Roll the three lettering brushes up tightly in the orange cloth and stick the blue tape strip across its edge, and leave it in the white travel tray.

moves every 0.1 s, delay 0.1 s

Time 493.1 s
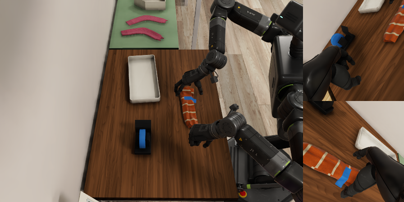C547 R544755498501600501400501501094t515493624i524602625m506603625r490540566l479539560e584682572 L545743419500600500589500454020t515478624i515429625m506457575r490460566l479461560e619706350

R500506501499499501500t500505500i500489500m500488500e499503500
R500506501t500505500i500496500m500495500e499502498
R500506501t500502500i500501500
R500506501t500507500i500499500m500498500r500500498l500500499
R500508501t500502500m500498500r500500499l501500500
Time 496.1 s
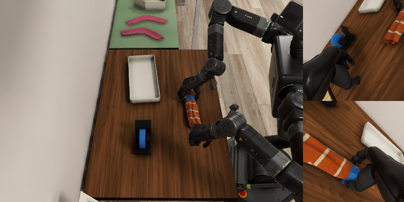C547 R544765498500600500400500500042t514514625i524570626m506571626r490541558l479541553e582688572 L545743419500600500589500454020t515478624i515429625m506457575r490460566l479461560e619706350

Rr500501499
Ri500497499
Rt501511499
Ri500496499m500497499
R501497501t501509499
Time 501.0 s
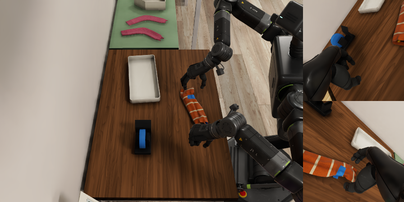C547 R549747502500600500400500500064t515508624i524586625m507586625r490541566l478539560e589676578 L545743419500600500589500454020t515478624i515429625m506457575r490460566l479461560e619707350

hold
L504502506501506505500
L507505512502512510500
L509506515503515512500
L509507515503515512500
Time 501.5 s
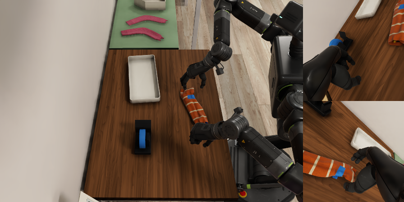C547 R549747502500600500400500500064t515508624i524586625m507586625r490541566l478539560e589676578 L547745423489599503581511442020t515478624i515429625m506457575r490460566l479461560e624707349

L509507514503514512500
L508507514503514512500
L508507514504515512500
L508507513504515512500
L508507514503515512500
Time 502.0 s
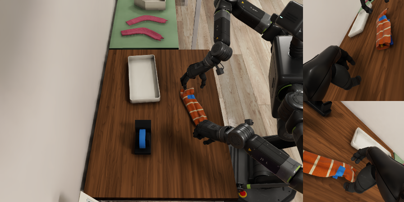C547 R549747502500600500400500500064t515508624i524586625m507586625r490541566l478539560e589676578 L550750430470594514558530424020t515478624i515429625m506457575r490460566l479461560e632707349

L508507514503514512500
L508508514503515512500
L508508514503515512500
L507508514503514513500
L506508513503514513500
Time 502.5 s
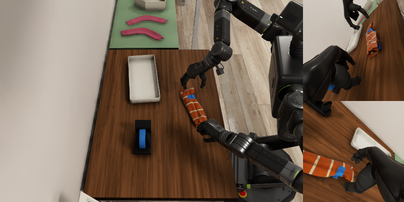C547 R549747502500600500400500500064t515508624i524586625m507586625r490541566l478539560e589676578 L554754438455584530528544415020t515478624i515429625m506457575r490460566l479461560e634708349

L506508513503515512500
L506506513502515511500
L505503509502509508500
L503500504501503503500
hold
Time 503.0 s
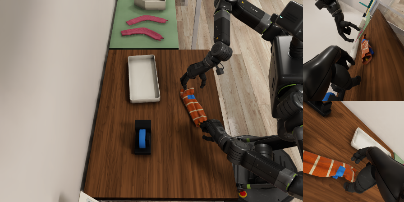C547 R549747502500600500400500500064t515508624i524586625m507586625r490541566l478539560e589676578 L555757443449576541505550414020t515478624i515429625m506457575r490460566l479461560e634717350

hold
R499502498499498500500t500504500i500497500m500497500 L504499509500502494500
R498505496498496500500t500510500i500491500m500492500 L507498517500505488500
R497506496498495500500t500513500i500488500m500488500 L508498520500506485500
R496506496497495500500t500512500i500488500m500488500 L508498519500505485500
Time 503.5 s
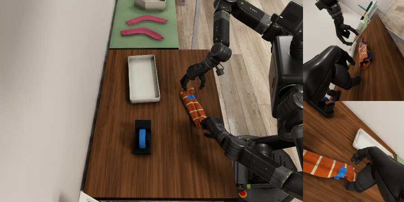C547 R548749500500600498400500495048t515516624i524579625m507579625r490541566l478539560e588678578 L558756448463582544507550413020t515478624i515429625m506457575r490460566l479461560e625712350

R497506496497495499500t500510500i500488500m500488500 L508498519500504485500
R497505495497494499500t500509500i500488500m500488500 L508499519500505486500
R497505495498494500500t500509500i500488500m500488500 L508500519501505486500
R497505495498495500500t500510500i500489500m500490500 L507500519501504486500
R497505495497495500500t500509500i499494500m500495500 L505503514500503491500
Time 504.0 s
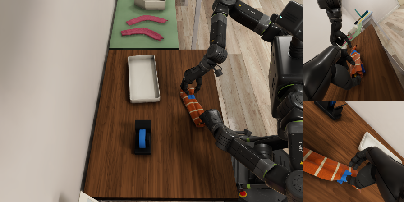C547 R546752497502600494401501485016t515530624i524561626m507561625r490541566l478539560e587683579 L563757458490588547513548413020t515478624i515429625m506457575r490460566l479461560e610708352

R497505495497495500500t500503500i499497500m500497500 L502506509
R498505496498495500500i500499500 L500507507
R498505496498495500500t500504499i500497499m499496499r500500499l501500499 L499508506
R497505496497495500500t500502500i500499500m500499500r500499500l501500500 L499509506
R497506495497495500500t500504499i500498499m500498499 L499509505
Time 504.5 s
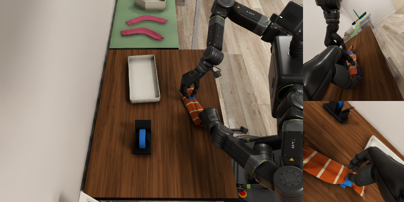C547 R544756494503599490403501476005t515536624i524556625m506556625r490540566l479539559e587687580 L563761462493588547513547413020t515478624i515429625m506457575r490460566l479461560e603707354

R497505495497495500500t500500501i500501500m500501500e499503500 L500505504
R498505495498495500500i500501500e499502500
R499502498499497500500 L501499501t500501501
R500501500
Rt500500499 Lt500502501
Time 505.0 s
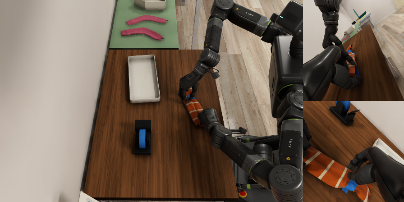C547 R543758492504599487405500470006t515536625i524557625m506557625r490540566l479539559e586688580 L562763463493588547513547413019t515476624i515429625m506457575r490460566l479461560e601707355

hold
hold
R501501501
R501503501 Lt499503501
R501503500
R501503500
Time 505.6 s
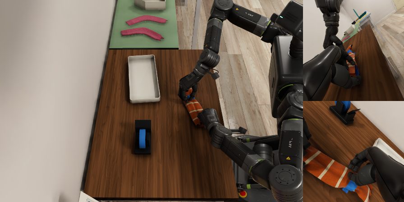C547 R543759492504599487405500470006t515536624i524557625m506557625r490540566l479539559e586689580 L562763463493588547513547413019t515476624i515429625m506457575r490460566l479461560e601707355

R501503501
R501504501 Lt499504500
R501503501
R501503500
R501503500
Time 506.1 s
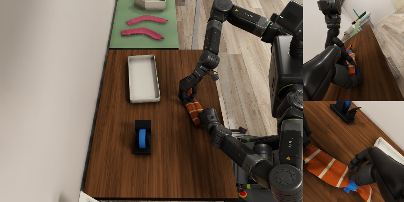C547 R543761492504599487405500470006t515536624i524557625m506557625r490540566l479539559e585691580 L562763463493588547513547413019t515477624i515429625m506457575r490460566l479461560e601707355

R501504501 Lt499505501
R501502501
hold
R501499501t500499500m500501500 L501499501
Rt500503499i500498499m500499499r500501499l500500499
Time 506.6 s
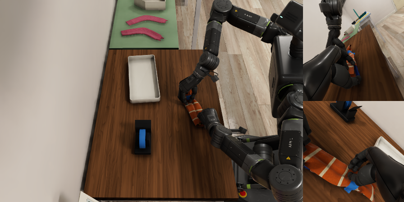C547 R543763492504599487405500470006t515536624i524557625m506557625r490540566l479539559e585692580 L562763463493588547513547413020t515477625i515429625m506457575r490460566l479461560e601707355

Rt500506498i499497499m500497499r500500497l500500497
hold
R501499500r500500497 Lt499505500
Rr500500497l501501498
Rr500500497l501501498
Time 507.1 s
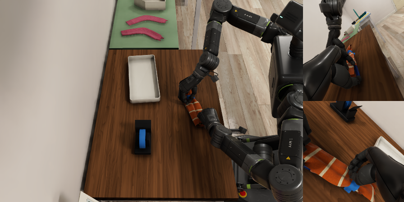C547 R543763492504599487405500470000t515542622i523554624m506555624r490540562l479539556e585692580 L562763463493588547513547413020t515478624i515429625m506457575r490460566l479461560e601707355

Rr500500497l500501498
Rr500500497l500500498 L501499501
R501500501r500501498l500500498 L500498502
Rl500501498 L500498504
R501500501r499501499 L499499505
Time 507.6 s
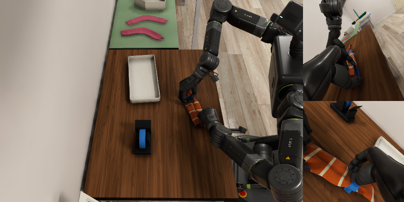C547 R543763492504599487405500470000t515542622i523554624m506555624r491540559l479540553e585692580 L562762464493588547513547413023t515480624i515429625m506457575r490460566l479461560e600706355

Rr499501499 L499499506
L498499507501499500500t499501500
Rr500501499 L498499507t499500500
Rr500501499 L499500507t499499500
L499500508t499498500
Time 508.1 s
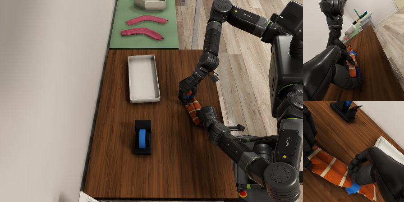C547 R543763492504599487405500470000t515542622i523554624m506555624r490542557l479541552e585692580 L561762466493588547514548413024t515481624i515429625m506457575r490460566l479461560e597706357

L499500508
L498499508t499497500
L499499507
L499499506t499496500
hold
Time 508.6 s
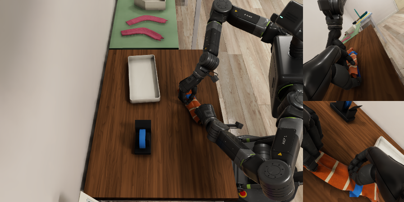C547 R543763492504599487405500470000t515542622i523554624m506555624r490542557l479541552e585692580 L559762469493588547514548413022t514480625i515429625m506457575r490460566l479461560e593705359

Lt500496500
Lt500496500
Lt500496500
Lt500496500
hold
Rt501498501i501501500m500501500r500500501l500500501
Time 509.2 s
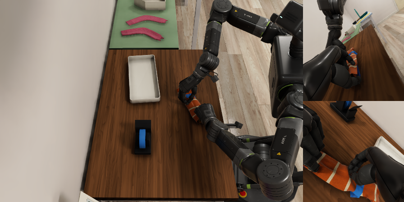C547 R543763492504599487405500470000t515542622i523554624m506555624r490542557l479541552e585692580 L559762470493588547514548413020t515477625i515429625m506457575r490460566l479461560e593705359

Rt500492502i501506501m500506501r500499504
Rt500487502i501510501m500510501l501498506
Rt500487502i500510501m500509501r500499507l500499504 Lt500498499
Rt500488502r500499505
Rt501490501i500502500r500499504l500500502
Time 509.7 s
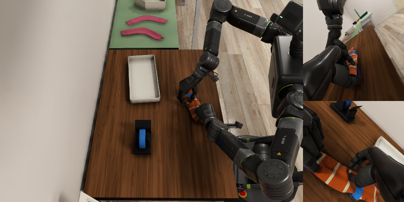C547 R543763492504599487405500470018t515532624i523565625m506565625r490540564l478540557e585692580 L559762470493588547514548413019t515476625i515429625m506457575r490460566l479461560e593705359

Rr500500502
Rt501493501 Lt500499499
Rt501494501l500500501
hold
R502495500t501496501 L501499501
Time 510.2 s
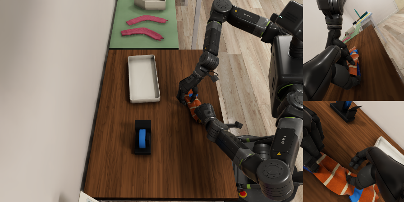C547 R542763492504599487405500470023t515527624i524565625m506565625r490540566l478540559e585692580 L559762470493588547514548413019t515477624i515429625m506457575r490460566l479461560e593705359

R502486501 Lt499500500
R501481507t501498501
R499482515t500503500 Lt500500501
R498485524499500500500t500505499 Lt500500501
R497487531
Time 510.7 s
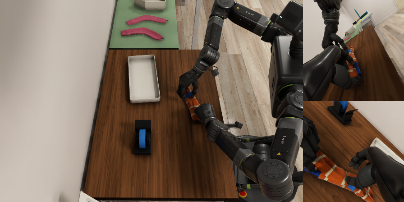C547 R542755498504599487405500470024t516526625i524565625m506565625r490540566l478540559e589688585 L559762470493588547514548413019t515477624i515429625m506457575r490460566l479461560e593705359

R497488534e520493524 Lt500501500
R497488534t499501500e520492521
R497488534
R497489534
R498492525 L501499501
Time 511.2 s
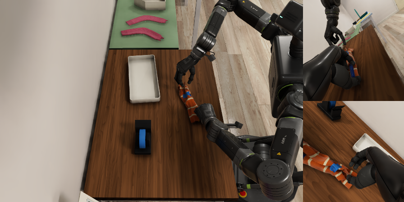C547 R540749516504599486405500470022t515528624i524565625m506565625r490540566l478540559e600686597 L559762470493588547514548413020t514478624i515429625m506457575r490460566l479461560e593705359

hold
R500498502
hold
R501499500
hold
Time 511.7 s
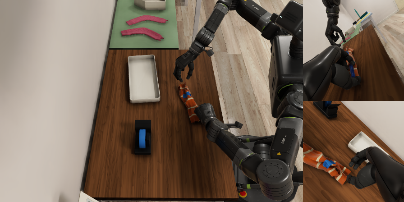C547 R539748518504599486405500470022t515528624i524565625m506565625r490540566l478540559e602686599 L559762470493588547514548413020t514478624i515429625m506457575r490460566l479461560e593705359

hold
L505498501
L510496501
L512493499e508499496
L510491497e511500494
L508486495e515503493
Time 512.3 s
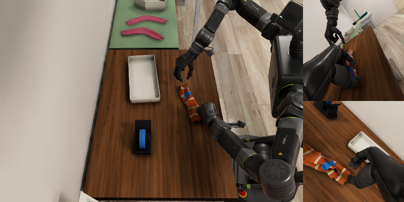C547 R539749518504599486405500470022t515528624i524565625m506565625r490540566l478540559e602686599 L563760469493588547514548413020t514478624i515429625m506457575r490460566l479461560e596705357

L505481491499500500500e518501492
L501482489498496499500
L495485489496491498500
L491490489495488497500
L488492489494485497500
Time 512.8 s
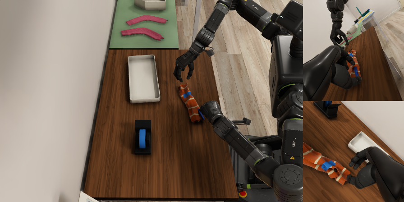C547 R539749518504599486405500470022t515528624i524565625m506565625r490540566l478540559e602686599 L563753464490590543522544413020t514478624i515429625m506457575r490460566l479461560e605705354

L487493489494484497500
L486493489494484497500
L486493488494484497500
L486493488494484497500
L486493488493484497500
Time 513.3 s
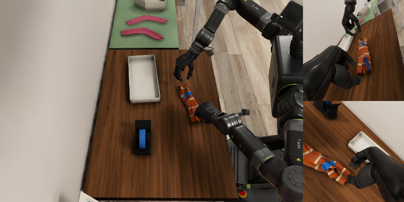C547 R539749518504599486405500470022t515528624i524565625m506565625r490540566l478540559e602686599 L555750457485594530548533419020t514478624i515429625m506457575r490460566l479461560e607705353

L486493489493484497500
L486493489494484497500
L487493489494485497500
L491495493496490498500
L497497498498496500500
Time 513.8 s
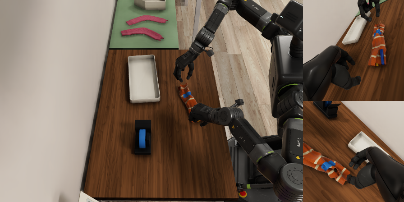C547 R539749518504599486405500470022t515528624i524565625m506565625r490540566l478540559e602686599 L547747450485598515571521433020t514478624i515429625m506457575r490460566l479461560e603702355

L501499500
hold
R501499501500499501500
R498500504500496506500
R494502507501492511500
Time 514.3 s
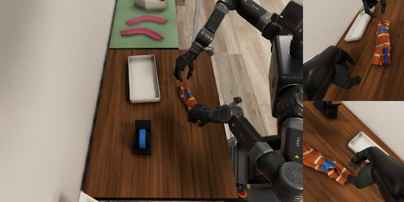C547 R539749518503599487405499468022t515528624i524565625m506565625r490540566l478540559e603686600 L546747450484598514572521434020t514478624i515429625m506457575r490460566l479461560e603702355

R493502508501490515500
R493502508501490516500
R493502509501490515500
R492503509501490515500
R492503509500490516500
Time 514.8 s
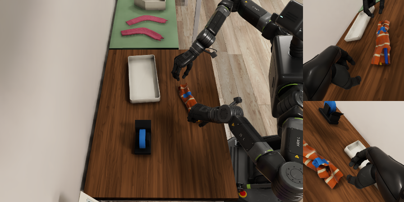C547 R534750523479597487416476452022t515528624i524565625m506565625r490540566l478540559e608693606 L546747450484598514572521434020t514478624i515429625m506457575r490460566l479461560e603702355

R492503509500490516500
R492503509501489515500
R492503508501490515500
R496502506501494510500
hold
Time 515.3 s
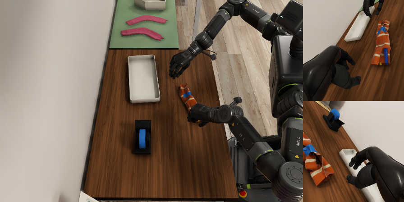C547 R528752526457588483436456437022t515528624i524565625m506565625r490540566l478540559e613702610 L546747450484598514572521434020t514478624i515429625m506457575r490460566l479461560e603702355

hold
hold
Li500499500
Lt500507502i500491502m500501508
Lt501515502i501481502m499489531
Lt501526500i505478501m498460547
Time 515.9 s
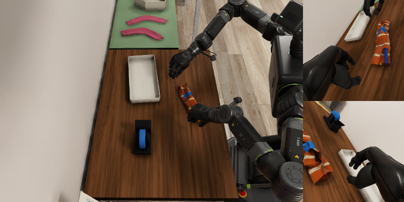C547 R528752527456588483436455437022t515528624i524565625m506565625r490540566l478540559e613702610 L546747450484598514572521434026t514481625i515423626m506458579r490460566l479461560e603702355

Lt501526498i506480499m499446541
Lt500520497i505488498m500453520
Li504491498m502475504
Li503494498m502486499
Lm501491500
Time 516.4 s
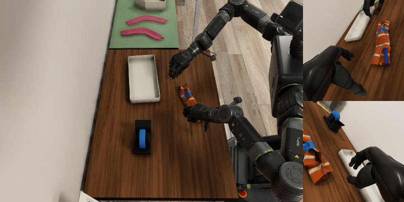C547 R528752527456588483436455437022t515528624i524565625m506565625r490540566l478540559e613702610 L546747450484598514572521434096t515511623i522400626m505401626r490460566l479461560e603702355

Lt500501500 B498500503
Lm500498500 B492502515
B482503532
R503497498 B472505548
B466505558
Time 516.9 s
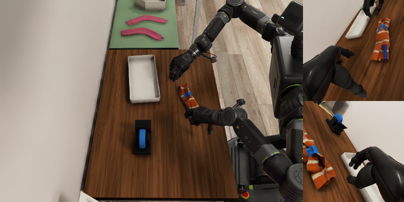C547 R530752517457588480441455433022t515528624i524565625m506565625r490540566l478540559e609702604 L553747441484598512576520438096t515512623i523397625m506394625r490460566l479461560e621702348

B465505560
B469505553
B478504539
B489502521
hold
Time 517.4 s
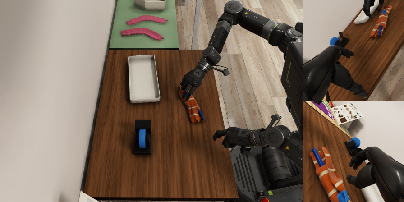C547 R542751487461588472454455423022t515528624i524565625m506565625r490540566l478540559e603702589 L579747417481598509586521454096t515512623i523397625m506394625r490460566l479461560e657702339

hold
hold
hold
hold
hold
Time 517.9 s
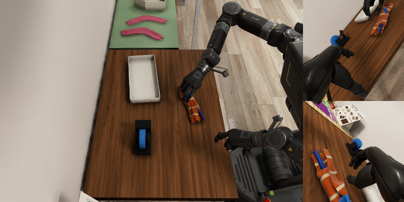C547 R541752487461588472454455423022t515528624i524565625m506565625r490540566l478540559e603702589 L578747417481598509586521454096t515512623i523397625m506394625r490460566l479461560e657702339

hold
R500499502500501499500t500499500i500501500m500501500 L500499502t500498501i500499500
R501499507499504496500t500493500i500507500m500507500 L497500509501496499500t500492501i500505500m500506500
R500498513498508493500t500488500i500512500m500512500 L494500517502493498500t500487501i500511500m500512500
R499499517498511491500t500484500i500516500m500516500 L493500522503491498500t500488501i500512500m500512500
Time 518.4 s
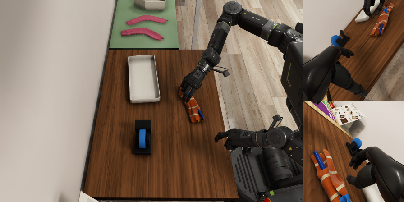C547 R541752489464589473449457425029t515525624i524569625m506569625r490540566l478540559e604702590 L577747419482598510588520457094t515507624i523400626m506397625r490460566l479461560e651700340

R499499518498511490500t500482500i500518500m500518500 L492500522503491498500t500488500i500511500m500512500
R500499517497511490500t500485500i500514500m500514500 L492501521502491498500t500488500i500512500m500512500
R500498516497511490500 L492501520502491497500t500488500i500512500m500512500
R500499516498511490500 L493501521503491497500t500488500i500511500m500512500
R499499517498511490500 L493501521503491498500t500489500i500512500m500512500e467489517
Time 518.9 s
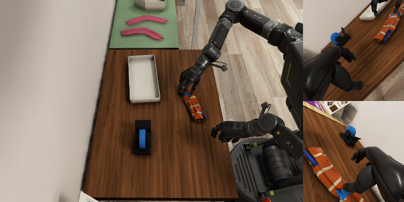C547 R541752498475594475428465440071t515504624i524590625m506590625r490540566l478540559e607700593 L573748430485598512595517474055t515488625i523419625m506416625r490460566l479461560e632695346

R499499517498511490500 L493500521503491498500t500491500i500512500m500512500e468491518
R499498517498511490500 L492500520502491498500t500491500i500505500m500511500e468493521
R499500517498511490500 L492501520502491497500t500497500i500504500m500505500e469495522
R499497516498511491500 L492500520503491498500t500497500m500503500e472494522
R500500517498511490500 L493502520503491498500t500499499
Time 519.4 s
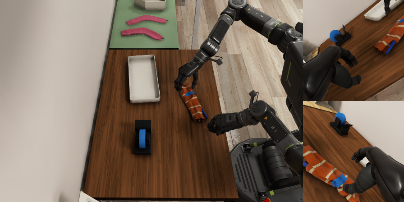C547 R540752507488596475412478458072t515503624i524590625m506590625r490540566l478540559e610698595 L568749442488598514599514491030t515476625i523431626m506431625r490460566l479461560e616691357

R499499517498511490500 L493501520502491498500t500494499i500504499m500504499r500500498l500500498
R499499517498511491500 L492500520502491497500t500498500i500501500m500501500r500501500l500501500
R499499516498511491500 L493501520503492497500t500495499i500503499m500502499r500500498l500500499
R499499516498511490500e503495502 L493501520503492498500t500501500i500498500m500499500r500500501l500500501
R499499515498510491500e502495501 L493501520503491498500
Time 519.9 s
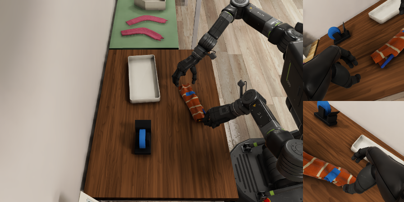C547 R540752516500596472403493477072t515503624i524590625m506590625r490540566l478540559e612697597 L564750453490598517599509507022t515472624i523435625m506434625r490460565l479461559e603690370

R500499510499506494500e501496500 L492501520503491497500
L492501520502491497500
L493500520502491498500
L493501520503491498500e486499525
L493501519503491498500
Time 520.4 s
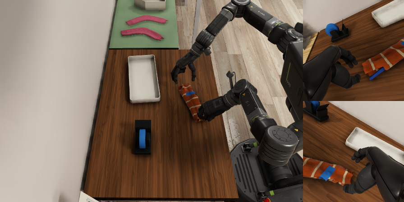C547 R540752519505595470401500485072t515503624i524590625m506590625r490540566l478540559e613695597 L559751464492598521597503524026t515473624i523432625m506433625r490460566l479461559e594690383

L493501517503492498500
L496501511502495499500
hold
L501498499500500500500
hold
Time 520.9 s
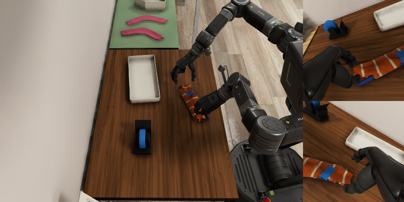C547 R540753519505595471401500485072t515503624i524590625m506590625r490540566l478540559e613695597 L557752470492597523594500534026t515473624i523432625m506433625r490460566l479461559e591691390

hold
L501499500
hold
hold
R501498498
hold
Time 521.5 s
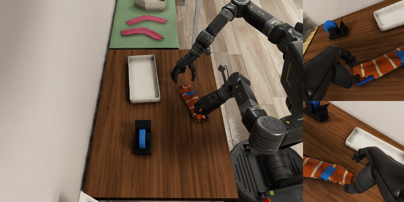C547 R540752519505595471401500485072t515503624i524590625m506590625r490540566l478540559e613695597 L557752470492597523594500533026t515473624i523432625m506433625r490460566l479461559e591691390

hold
hold
R503510499498499500500 L505503501498499500500t500496500i500504500m500504500
R505521499496497499500 L509507502496498499500
R505524499 L511509504496498498500
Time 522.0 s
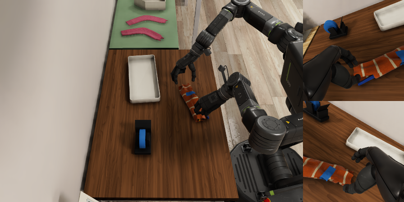C547 R540755519505595469401500483072t515503624i524590625m506590625r490540566l478540559e613698598 L558753470492598521594500534022t515472624i523434625m506435625r490460566l479461559e590691392

R503518499498499500500 L511508504496499498500t500498500i500501500m500501500
R502515498 L510508503496499499500t501490498i500504499m500504499r500500498l500500498
R501512499t500503500i500497500m500497500 L510509503496498499500t500499500i500501500m500501500r499500500l501500500
R501507499t500505500i500495500m500495500 L507509502t500492498i500504499m500504499r500500499l500500499
Rt500506500i500495500m500495500 L503508500t499505502i500499501m500498501r500500501l500500501
